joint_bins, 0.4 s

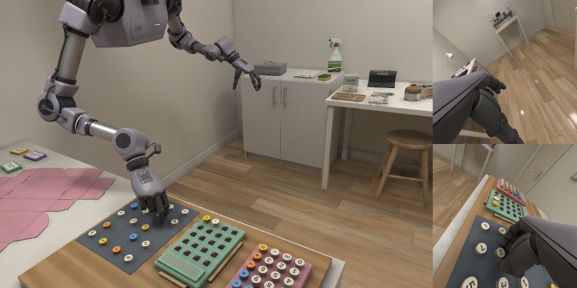R joints -28 20 105 -11 -48 51, 315 -422 45, 0 -1 -100, 85 -52 0, 27, tips 15 26 124, 22 68 125, 5 68 125, -11 40 66, -27 38 59. L joints -40 50 136 13 -55 42, 325 366 202, 0 0 -100, -100 0 0, 96, tips 15 12 123, 26 -105 124, 5 -106 125, -16 -106 122, -40 -102 103. Torso joints 692. Base. Camera 800 -1012 588, -39 82 -42, 91 40 -8

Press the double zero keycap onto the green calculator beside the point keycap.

129 127 124 127 131 128 71 128 128 128 128 127 128 128 128 128 128 128 128 128 128 128 128 128 128 128 128 128 255 128 128 128 128 128 128 128 128 128 128 128 128 128 128 128 128 128 128 128
